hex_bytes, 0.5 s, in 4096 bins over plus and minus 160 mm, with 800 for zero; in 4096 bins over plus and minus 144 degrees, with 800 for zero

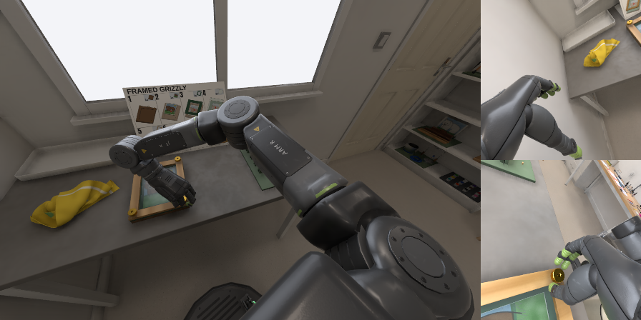R -168 495 296, 0 100 0, 94 0 -33, 31, tips 15 24 124, 24 70 125, 6 70 126, -10 40 65, -22 40 58. L -480 194 -114, 0 100 0, 59 0 -81, 96, tips 15 12 123, 21 -106 124, 4 -106 125, -13 -107 122, -28 -104 102. Base. Head -36 41. Camera 542, 4 71 71, 100 -6 0

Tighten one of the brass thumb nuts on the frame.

80E7FD7FA8017FF66ABDD80883E7FD8007CE8008077AF7FD8008008008097FF813800800800800800800000800800800800800800800800800800800800800800800800800800800800
